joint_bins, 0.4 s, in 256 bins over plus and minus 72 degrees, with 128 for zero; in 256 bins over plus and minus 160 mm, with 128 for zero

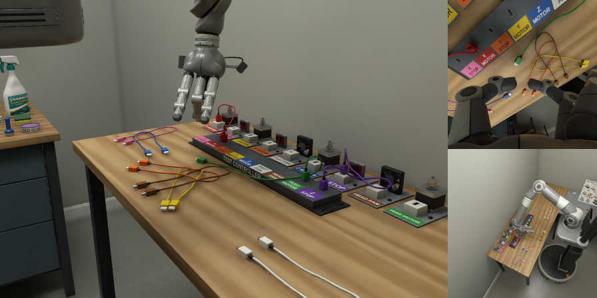R joints 18 61 42 108 140 -59 27, 494 116 110, -20 -9 -98, -68 -71 20, 20, tips 0 -23 158, 30 125 157, 0 20 160, -30 125 157. Torso joints 974. Base. Camera -84 -749 378, 57 76 -31, 80 -60 -1

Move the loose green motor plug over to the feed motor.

130 129 123 132 121 143 138 33 128 128 128 128 128 128 128 128 128 128 128 128 128 128 128 128
